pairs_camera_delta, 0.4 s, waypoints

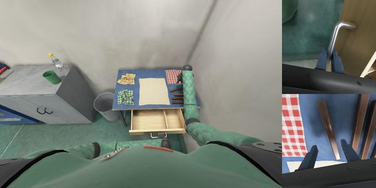R 418 -101 1026, 0 59 81, 26 78 -57, 60. L 167 401 879, -3 17 99, -3 -99 16, 12. Base. Camera 1655, 0 -58 -81

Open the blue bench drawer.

R: position x=+0 y=+0 z=-1 rotation rx=+0.1 ry=-0.1 rz=+0.0 | L: position x=+0 y=+21 z=-22 rotation rx=+2.4 ry=+0.4 rz=+1.0 grip=-4 | base forward=+0 left=+0 turn_left=+0.0
